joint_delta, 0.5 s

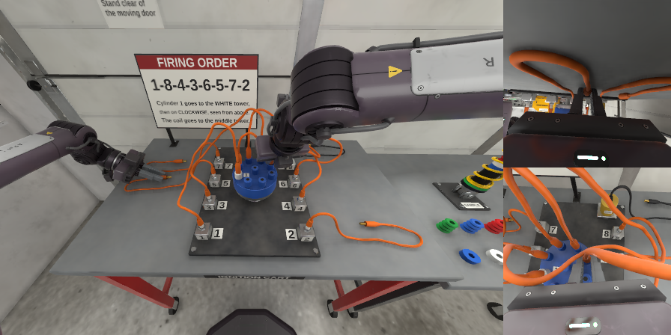R joints 138 29 -110 119 -67 5 -9, 493 -56 137, 55 9 -83, 16 -99 0, 13. L joints 101 57 -117 60 -63 69 17, 555 331 5, 4 -83 -56, 100 5 0, 13. Torso joints 555. Base. Head 0 43. Camera 134 1 442, 73 0 -68, 0 -100 0

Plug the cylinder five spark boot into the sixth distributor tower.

R496501498505502494499487 L501500499499500502500487 T499 B500500500 E500500
